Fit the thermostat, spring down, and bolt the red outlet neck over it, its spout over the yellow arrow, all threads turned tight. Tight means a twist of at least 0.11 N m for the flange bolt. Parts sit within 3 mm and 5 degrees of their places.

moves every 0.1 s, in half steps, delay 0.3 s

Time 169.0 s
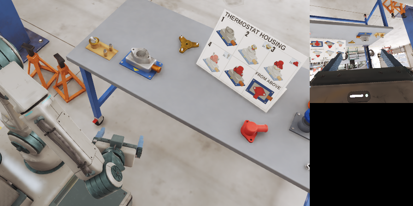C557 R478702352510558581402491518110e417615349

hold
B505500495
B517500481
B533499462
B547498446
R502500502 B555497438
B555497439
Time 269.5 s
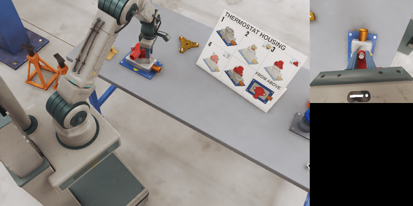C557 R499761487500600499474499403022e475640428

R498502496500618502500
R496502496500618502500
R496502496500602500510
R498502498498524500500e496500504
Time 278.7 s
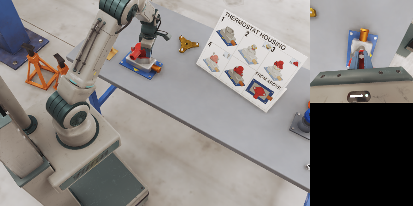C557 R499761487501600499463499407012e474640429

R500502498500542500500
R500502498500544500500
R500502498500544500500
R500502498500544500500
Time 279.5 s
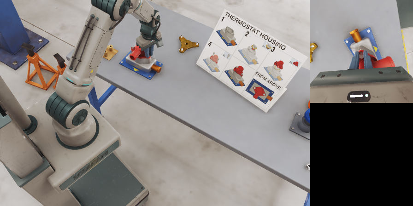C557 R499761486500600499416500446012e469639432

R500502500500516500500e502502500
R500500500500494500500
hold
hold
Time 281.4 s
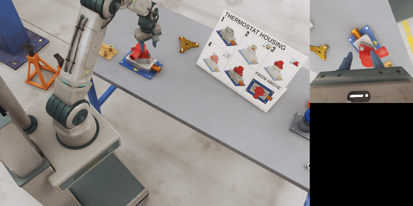C557 R498745485506599509412510454055e460627420

R495456490525500484500
R497470494517500490500
R498486498
hold
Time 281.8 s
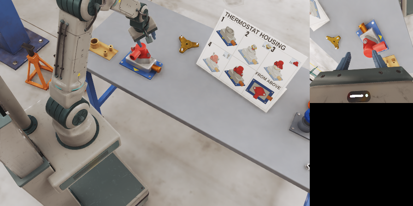C557 R497733483520593531415532458060e449620407

hold
hold
R500500498500500498500
hold
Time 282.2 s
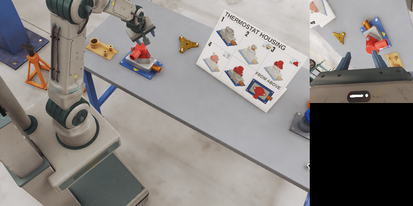C557 R496730483523591536416537460060e448619405

R500500500
hold
hold
hold
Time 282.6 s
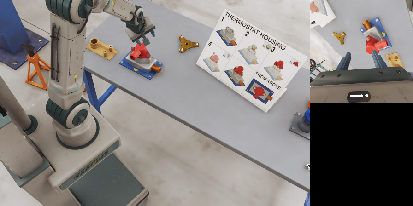C557 R496731482524590535416537460060e448619405

hold
hold
hold
hold
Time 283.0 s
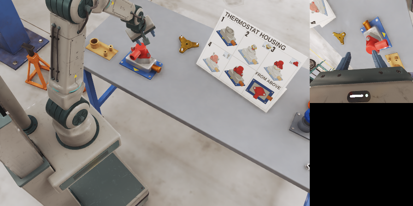C557 R496731483524590535416537460060e448619405

hold
hold
hold
hold
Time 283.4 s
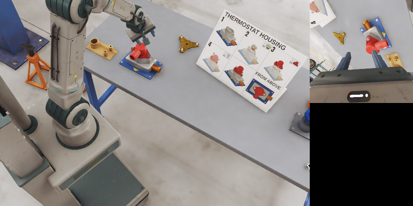C557 R496731483523590535416537460060e448619405

done
